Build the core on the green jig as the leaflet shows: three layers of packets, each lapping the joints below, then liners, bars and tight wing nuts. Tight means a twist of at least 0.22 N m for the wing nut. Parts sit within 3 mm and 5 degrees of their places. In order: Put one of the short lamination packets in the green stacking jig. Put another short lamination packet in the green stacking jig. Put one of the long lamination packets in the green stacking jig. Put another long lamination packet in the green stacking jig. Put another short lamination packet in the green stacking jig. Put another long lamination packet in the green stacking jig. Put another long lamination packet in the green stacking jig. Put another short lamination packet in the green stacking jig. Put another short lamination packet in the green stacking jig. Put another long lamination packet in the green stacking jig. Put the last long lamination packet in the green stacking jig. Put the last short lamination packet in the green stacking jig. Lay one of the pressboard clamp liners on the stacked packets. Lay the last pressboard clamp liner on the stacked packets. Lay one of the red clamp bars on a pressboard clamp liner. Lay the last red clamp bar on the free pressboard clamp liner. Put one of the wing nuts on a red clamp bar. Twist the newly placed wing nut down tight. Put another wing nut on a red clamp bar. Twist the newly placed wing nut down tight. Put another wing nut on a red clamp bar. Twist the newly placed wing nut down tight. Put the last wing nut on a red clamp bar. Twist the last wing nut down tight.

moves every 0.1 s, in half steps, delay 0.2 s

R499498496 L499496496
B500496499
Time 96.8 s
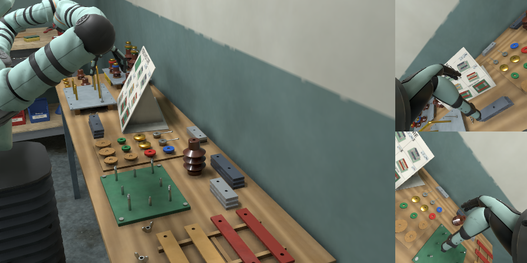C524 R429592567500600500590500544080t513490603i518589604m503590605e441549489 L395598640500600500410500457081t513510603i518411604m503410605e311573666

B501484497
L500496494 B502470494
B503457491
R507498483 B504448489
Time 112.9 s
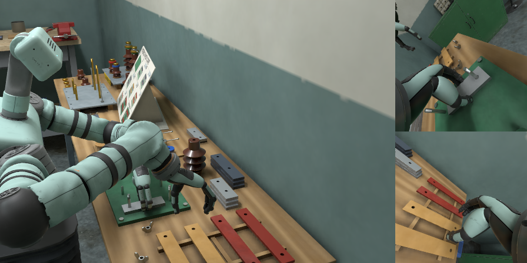C524 R495640449499600500599501512053t513507605i518572605m503572605e429600384 L459672503501600499463502593034t513483604i518436605m503436605e423654588

L498496501
hold
L498498501t502481495i499513498m500506499
Lt501493499i500504500m500502500
Lt500501500i500499500m500499500
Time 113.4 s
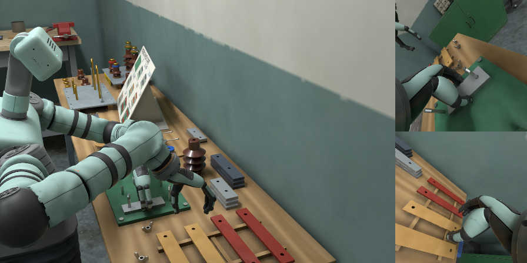C524 R495640449500600500599501512053t513507605i518572605m503572605e429600384 L459672503501600499463501593034t513483604i518436605m503436605e423654588

L496498501498500501500i500499500m500499500
Lt500502500i500498500m500498500
Lt500502500i500498500m500498500
Lt500507500i500495500m500495500
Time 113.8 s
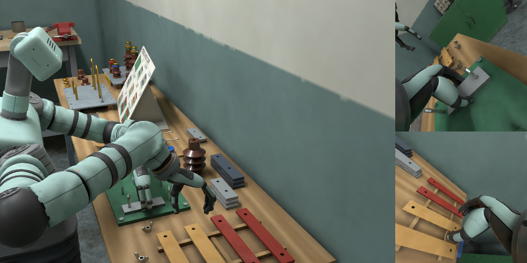C524 R495640449499600500599501512053t513507605i518572605m503572605e429600384 L459672503501600499463502593038t513484604i518434605m503434605e423654588

L498498501t500508500m500496500
Lt500508500i500498500m500498500
Lt500506500i500501500m500501500
L499494503t500507500i500499500m500499500
L497478503t501507500i500498500m500498500
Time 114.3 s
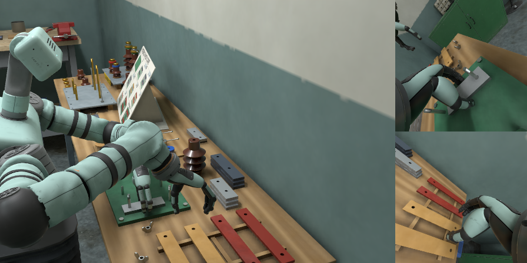C524 R495640449499600500599501512053t513507605i518572605m503572605e429600384 L459672503501600498463502593048t512490604i518430605m503430605e423654588

L496456501t500503500
L497432499t500499500e520460496
L497420499t500497500
L498424501
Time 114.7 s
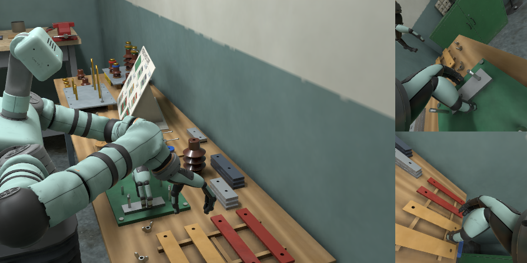C524 R495640449499600500599501512053t513507605i518572605m503572605e429600384 L459668503501600498463502593056t513497604i518429605m503429605e424651588

L498434501
L496452501
L497466503
hold
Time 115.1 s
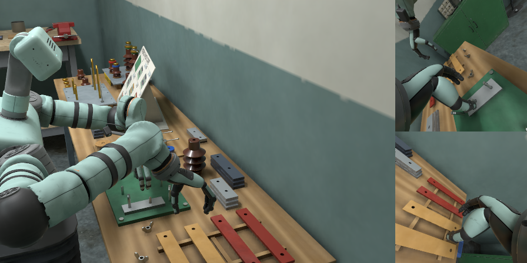C524 R495640449499600500599501512053t513507605i518572605m503572605e429600384 L459652503501600498463502593054t513494604i518428605m503428605e428640588

L498494501
hold
hold
hold
L501496504501500497500
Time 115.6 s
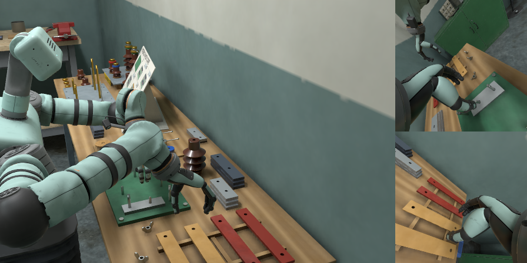C524 R495640449499600500599501512053t513507605i518572605m503572605e429600384 L459648503501600498463502593053t513494604i518428605m503428605e429636588

L510498511502496493500
L522500522499492485500e492498521
L535500535501490479500e488490535
L548500552503488472500e483484545
L559496565505486463500e476478554
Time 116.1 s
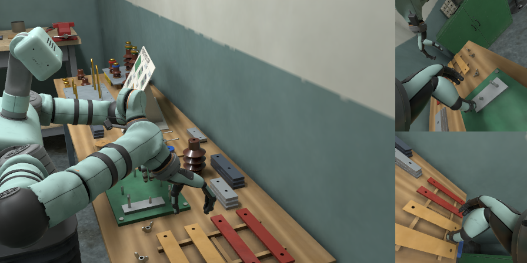C524 R495640449499600500599501512053t513507605i518572605m503572605e429600384 L462648506507600499460504592053t513494604i518428605m503428605e429636590

L564490580508488453500e466474564
L565482595514490445500e458470571
L563472608518494439500e449464576
L554460619524500433500e437460577
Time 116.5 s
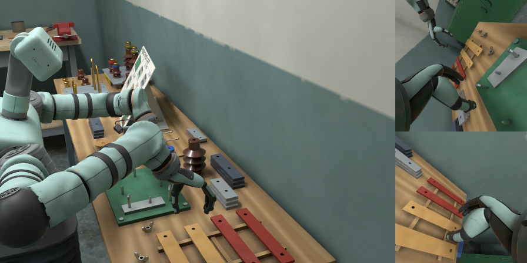C524 R495640449499600500599501512053t513507605i518572605m503572605e429600384 L476648520534594505454512588053t513494604i518428605m503428605e423631602

L541450625535506427500e424456575
L522442625545512426500e412454571
L497436619556520427500e402452566
L472440608567526430500e391452559
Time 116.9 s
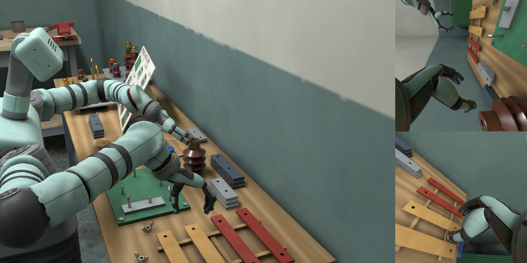C524 R495640449499600500599501512053t513507605i518572605m503572605e429600384 L490639546574564520461517591053t513494604i518428605m503428605e409621619

L449450596578530435500e383452547
L426466583586536442500e371452536
L409486568598540451500e370456521
L400500554607544454500
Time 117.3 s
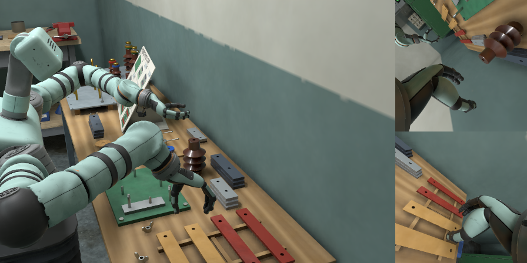C524 R495640449499600500599501512053t513507605i518572605m503572605e429600384 L486625570598505520481483597053t513494604i518428605m503428605e384610633

L399508537619550453500
L405514525633556448500
L418518518638560445500
L430524519636564447500
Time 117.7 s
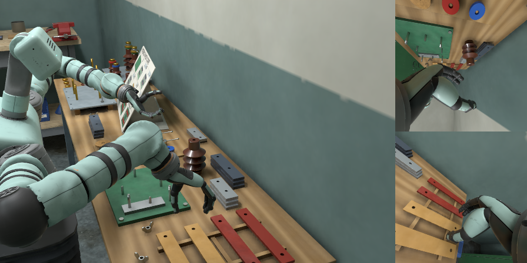C524 R495640449500600500599500512053t513507605i518572605m503572605e429600384 L464623581591470472491419558053t513494604i518428605m503428605e356601634

L441528526632564453500
L449530536625564459500
L454528547618562468500
L457526556611558479500
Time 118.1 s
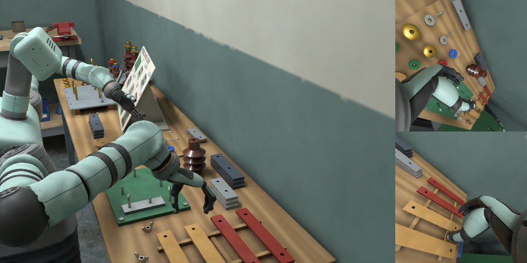C524 R495640449499600500599501512053t513507605i518572605m503572605e429600384 L446631584555503417461412472053t513494604i518428605m503428605e341597631

L462522563605554487500
L465514568596550492500
L469508571586544499500
L472500568575538503500
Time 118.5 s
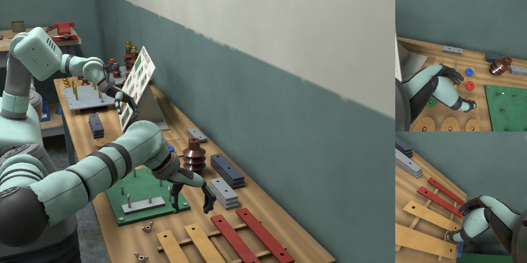C524 R495640449500600500599500512053t513507605i518572605m503572605e429600384 L435639597523567429428463441053t513494604i518428605m503428605e335596628

L474494561565532506500
L478492554555526507500
L483490544542520507500
L485490532532514507500
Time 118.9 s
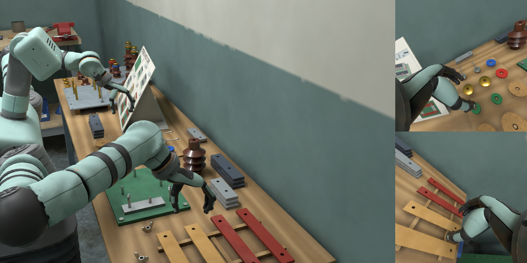C524 R495640449500600500599500512053t513507605i518572605m503572605e429600384 L428642614507596474412493453053t513494604i518428605m503428605e330594626

L490492520521508506500
L495494510511504503500
hold
hold
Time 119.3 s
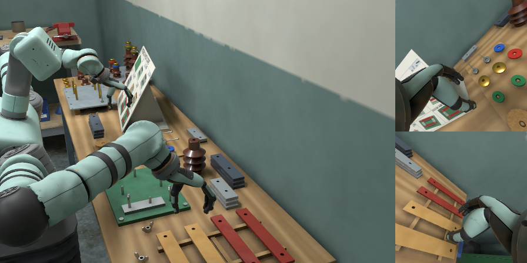C524 R495640449500600500599500512053t513507605i518572605m503572605e429600384 L425641623500600499407500463053t513494604i518428605m503428605e329593625

hold
hold
L499498498
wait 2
L523502501
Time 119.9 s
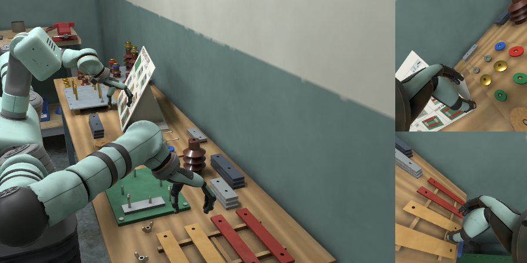C524 R495640449500600500599500512053t513507605i518572605m503572605e429600384 L425641623500600500407500463053t513494604i518428605m503428605e329593625

L553506502
L581510503
L599512506
L605514506
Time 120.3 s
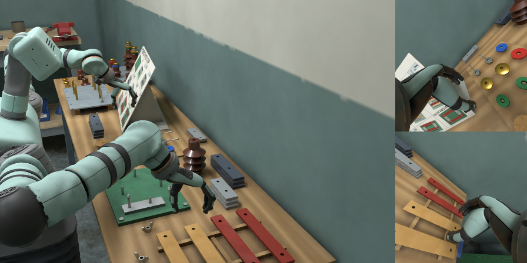C524 R495640449500600500599500512053t513507605i518572605m503572605e429600384 L430642623500600500407500463053t513494604i518428605m503428605e336595628

L606514503
L606512503
L607514505
L607514505
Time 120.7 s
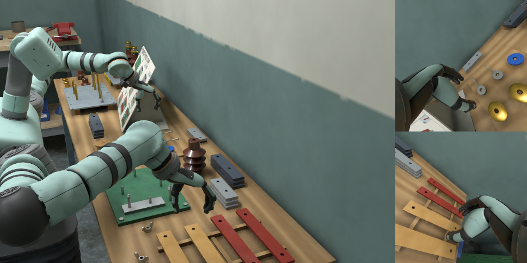C524 R495640449500600500599500512053t513507605i518572605m503572605e429600384 L453645625499600499407499463053t513494604i518428605m503428605e359603635

L605516506
L605518506
L601524505
L583534502
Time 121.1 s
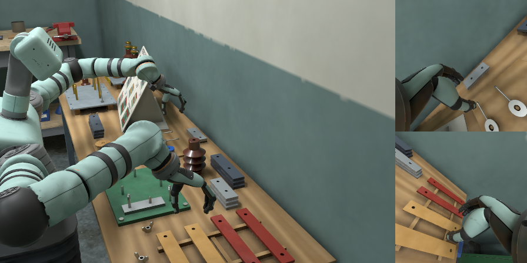C524 R495640449500600500599500512053t513507605i518572605m503572605e429600384 L477649626498600499407498463053t513494604i518428605m503428605e383609633

L559540502501498496500
L532538502
L511532503m500496500
L508524506m501492500
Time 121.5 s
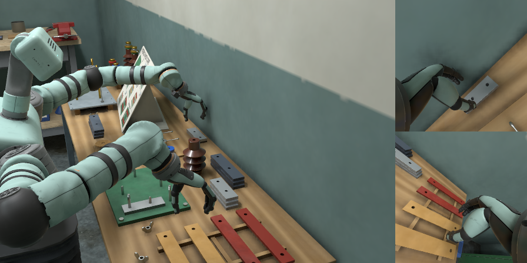C524 R495640449500600500599500512053t513507605i518572605m503572605e429600384 L496657627499600499407499462052t513494604i518428605m503432605e400615626

Lm501491500
Lm501489499
Lm501488499
L506506504t500497500i500503500m500494499
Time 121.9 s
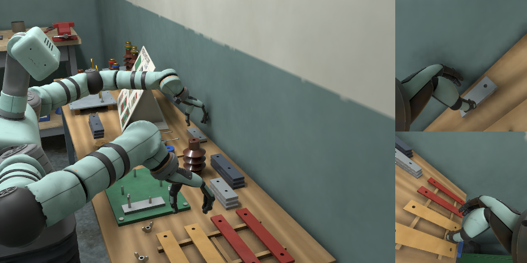C524 R495640449500600500599500512053t513507605i518572605m503572605e430600385 L496661627502600501408502462050t513494604i518428605m503434606e401618625

L496510501497502509500t500496500i500502500m500497500
L487514500494502515500t500489500i500506500m500504499
L482512497493500517500t501482498i499511499m500508499
L475506495494500515500t502474495i499516498m500511498
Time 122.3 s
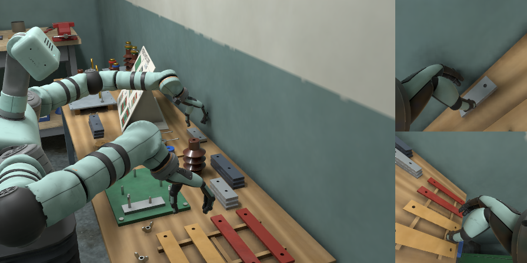C524 R495640449500600500599500512053t513507605i518572605m503572605e430600385 L496662627501600500408501462048t513492604i518430605m503433605e400618626

L479510494t502478494i499516497
L489518497t499509502i500496501m500495501
L497520499
L500516500t498518504i501489502
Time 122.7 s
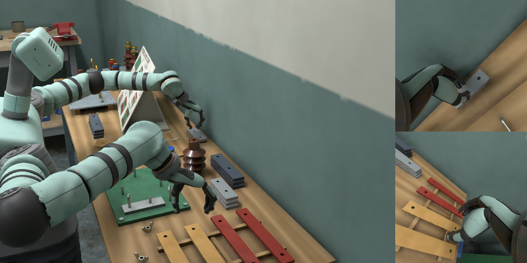C524 R495640449500600500599500512053t513507605i518572605m503572605e429600384 L493666626493600497408492462012t514469601i517445604m503443604e400618626

L498510501
L496504501
L496502499
L496504499
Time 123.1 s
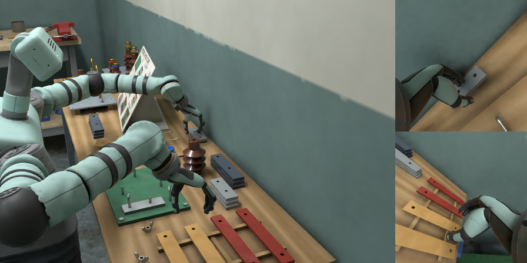C524 R495640449499600500599501512053t513507605i518572605m503572605e429600384 L493670626492600497408491462037t513485605i518436606m503436605e400620626

L495504497
L491504497
L488504495
L488504495i500503500
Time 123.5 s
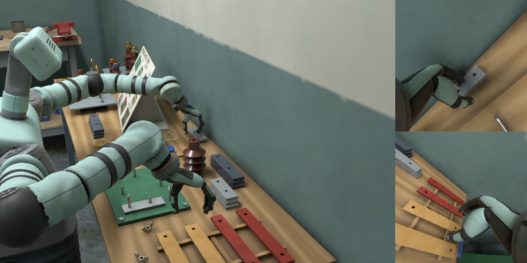C524 R495640449500600500599500512053t513507605i518572605m503572605e429600384 L492670626493600497408492462038t512485605i518434606m503435605e400620626

L486504496
L487504498i500505499
L491504499
Li500505499
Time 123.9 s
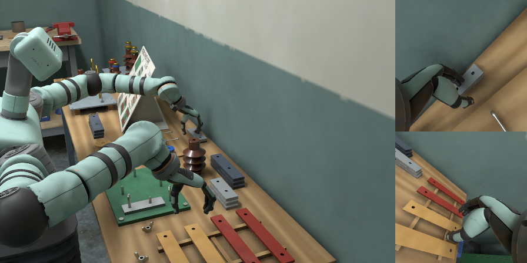C524 R495640449499600500599501512053t513507605i518572605m503572605e429600384 L490670625493600497408493462039t512486605i518432606m503435605e398620627

L496498499i500503500
L496490499t500503500i500498501m500497501
L496476501500500500500t500508500i500491501m500492501
L498464501501500496500i500491500m500493500
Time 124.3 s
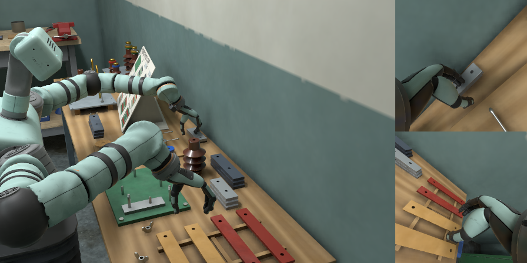C524 R495640449499600500599501512053t513507605i518572605m503572605e429600384 L490670625493600497408492462037t512486605i518438605m503435605e397620628

L503462501504500492500i500493500
L508468506505500490500
L511480509503500491500
L511492509
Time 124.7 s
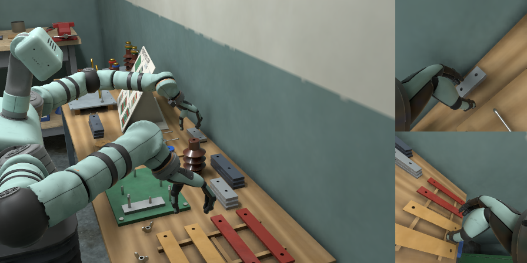C524 R495640449500600500599500512053t513507605i518572605m503572605e429600384 L490664625495600498408495462052t512493605i518429605m503428605e396617628

L506498504501500497500
hold
hold
hold
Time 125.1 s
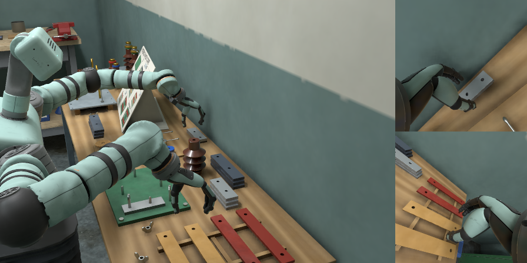C524 R495640449499600500599501512053t513507605i518572605m503572605e429600384 L493662627500600500407500462054t512494605i518428605m503428605e397617628

hold
L500510500502500493500t500498500i500501500m500501500
L504522501504500486500t501491500i500506500m500503500
L505526503505500484500t501500500i500500499m500501500
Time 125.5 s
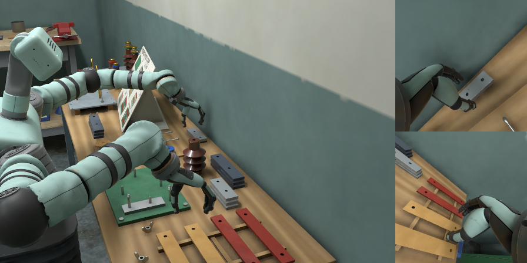C524 R495640449500600500599500512053t513507605i518572605m503572605e429600384 L493662627501600500408501462054t512494605i518428605m503428605e397617628

L503526503506500485500t501491499i500506499m500504499
L503522501503500491500t500502500i500499500m500501500
L503520501m500501500
L500516500
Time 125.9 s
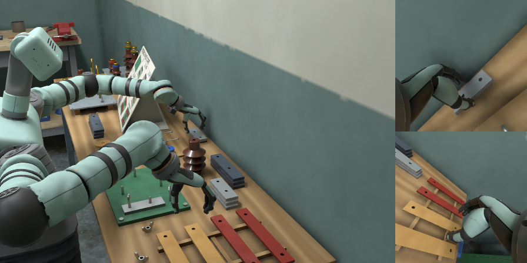C524 R495640449500600500599501512053t513507605i518572605m503572605e429600384 L495668627511599504408512462044t513488605i518432605m503430605e394621629

L498512501
L498508501502500499500
L497504499
L495502497499500503500
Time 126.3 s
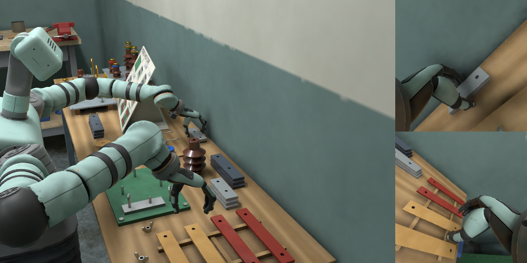C524 R495640449500600500599500512053t513507605i518572605m503572605e429600384 L495672628512599504408513462048t513491605i518430605m503430605e395624629

L493500498497500505500
L491498497496500508500i500501500
L491498497496500508500m500501500
L492496496497500505500
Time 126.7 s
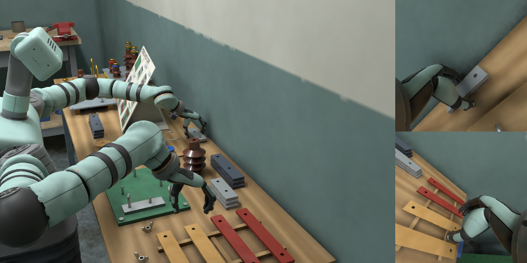C524 R495640449500600500599501512053t513507605i518572605m503572605e429600384 L494673627510599504408510462049t513491605i518430605m503430605e395624629

L492496496497500505500i500502500
Lm500502500
L498496501501500502500
L503496503499500504500
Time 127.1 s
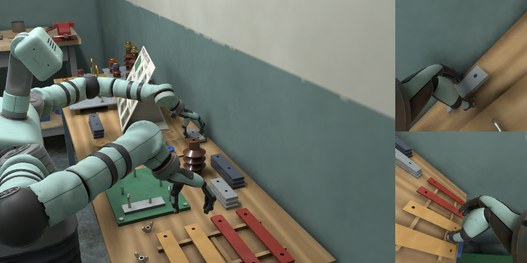C524 R495640449500600500599501512053t513507605i518572605m503572605e429600384 L493673627505600502408505462048t513491605i518430605m503430605e395623628

L506496504497500505500
L505496503
Li500499500
Lm500499500
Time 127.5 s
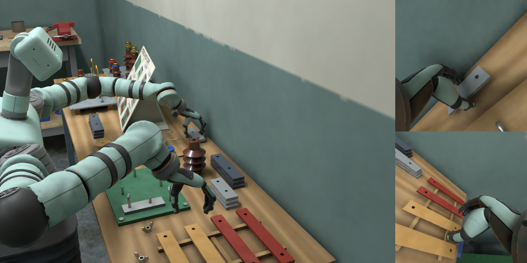C524 R495640449500600500599500512053t513507605i518572605m503572605e429600384 L494673627502600501408502462047t513491605i518431605m503432605e397623628

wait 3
Lt500498500i500503500m500503500
Lt500496500i500505500m500505500
hold
Lt500496500i500505500m500505500
